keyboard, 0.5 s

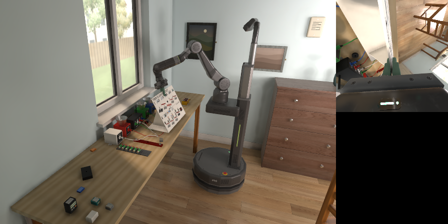R -32 623 1806, 26 79 -55, 80 -50 -34, 3. Base. Camera 870, 0 40 92, 100 -1 0

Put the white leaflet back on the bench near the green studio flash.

> d1 f3 w1 x3
